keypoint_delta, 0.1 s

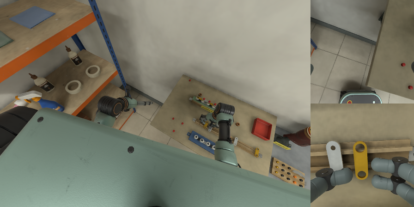R 364 791 247, 0 100 0, -85 0 53, 21, tips 0 -20 129, 12 18 130, -12 18 130. L -97 592 322, 34 78 52, 93 -20 -30, 126, tips 0 75 145, 12 -74 147, -12 -74 147. Base. Camera 1687, 0 89 46, 100 0 0

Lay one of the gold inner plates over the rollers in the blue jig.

R500500500504500498496500503t500500500i500501500m500501500 L500500500500500499500500499 B500500500
